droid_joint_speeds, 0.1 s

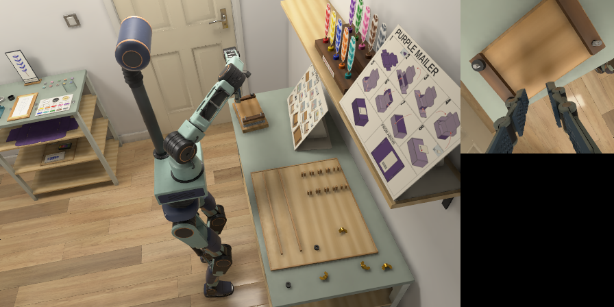R joints -32 62 56 74 -54 70 -74, 333 534 137, 4 1 -100, -28 -96 -2, 32. Torso joints 426. Base. Camera 222 -1045 1399, 0 68 -73, 98 -14 -12

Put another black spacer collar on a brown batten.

[0.51, -0.48, -0.13, 0.98, 0.14, -0.44, 1.40, 0.77, 0.021, 0.000, 0.000, 0.00]
